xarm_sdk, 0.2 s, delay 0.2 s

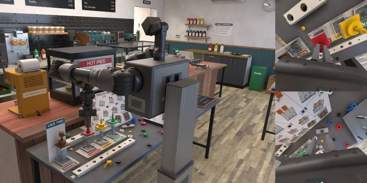R 580 -318 272, 1 1 -100, -42 -91 -1, 32. L 468 168 190, 1 0 -100, -61 -79 -1, 12. Base. Camera -676 1013 856, 62 -73 -29, -75 -66 3
right.set_servo_cartesian([580.0, -318.0, 272.3, -179.4, 0.0, -25.0])
right.set_gripper_position(248)
left.set_servo_cartesian([467.9, 168.4, 190.0, -179.6, -0.2, -37.6])
left.set_gripper_position(89)
base.move(0.0, 0.0, 0.0)

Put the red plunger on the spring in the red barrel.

right.set_servo_cartesian([580.9, -317.9, 271.8, -179.4, 0.0, -25.0])
left.set_servo_cartesian([468.3, 168.3, 188.8, -179.7, 0.3, -37.1])
left.set_gripper_position(220)
